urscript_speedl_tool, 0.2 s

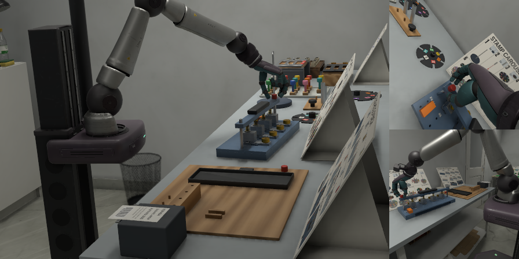R 260 438 2116, 8 100 -3, 99 -8 10, 30, tips 16 24 124, 24 69 125, 6 69 126, -10 40 62, -21 39 58. Base. Camera 568, -2 25 97, 100 6 0

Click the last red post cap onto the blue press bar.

speedl(in_tool([0.000, 0.000, 0.000, 0.00, 0.00, 0.00]), a=5)
rq_move(178)
set_thumb([0.000, 0.000, 0.000])
set_index([0.000, 0.000, 0.000])
set_middle([0.000, 0.000, 0.000])
set_ring([0.000, -0.001, 0.012])
set_little([-0.003, -0.003, 0.005])
set_base([0.000, 0.000, 0.00])
